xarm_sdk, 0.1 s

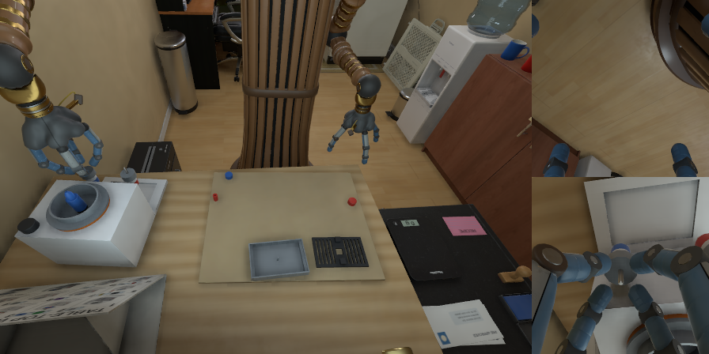R 549 -606 962, 0 0 -100, 81 58 0, 34, tips 0 -27 178, 27 0 179, 0 27 179, -26 0 178. L 201 323 752, 0 11 -99, 20 -97 -10, 195, tips 0 110 179, 110 0 179, 0 -110 179, -110 0 179. Base. Camera 1036 -111 1492, -65 4 -76, 1 100 4
right.set_servo_cartesian([549.4, -606.2, 962.2, 179.9, 0.0, 125.5])
right.set_gripper_position(148)
right.move_thumb(0.0, -26.8, 178.3)
right.move_index(26.8, 0.2, 178.6)
right.move_middle(-0.1, 26.8, 179.1)
right.move_ring(-26.3, 0.0, 178.5)
left.set_servo_cartesian([200.6, 322.5, 751.7, -174.0, -1.1, 11.7])
left.set_gripper_position(850)
left.move_thumb(0.0, 109.8, 178.8)
left.move_index(109.8, 0.0, 178.8)
left.move_middle(0.0, -109.8, 178.8)
left.move_ring(-109.8, 0.0, 178.8)
base.move(0.0, 0.0, 0.0)

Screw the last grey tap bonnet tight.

right.set_servo_cartesian([549.4, -606.3, 961.9, 179.8, -0.1, 148.5])
right.move_thumb(0.0, -26.9, 178.3)
right.move_index(26.9, 0.2, 178.6)
right.move_middle(-0.1, 26.6, 179.1)
right.move_ring(-26.8, -0.7, 178.6)
left.set_servo_cartesian([200.6, 322.4, 751.7, -174.0, -1.1, 11.7])
base.move(0.1, -0.1, 0.0)
